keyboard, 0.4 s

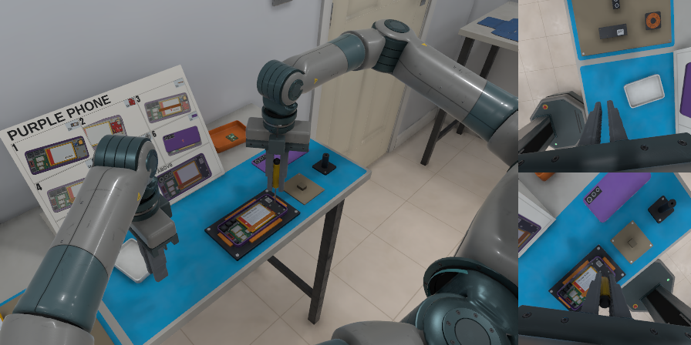R 41 609 656, 0 100 0, 99 0 -12, 14. L -185 606 422, 0 100 0, -69 0 73, 13. Base. Camera 1545, 0 66 75, 100 0 0

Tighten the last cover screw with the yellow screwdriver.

R> a8 q49 x14
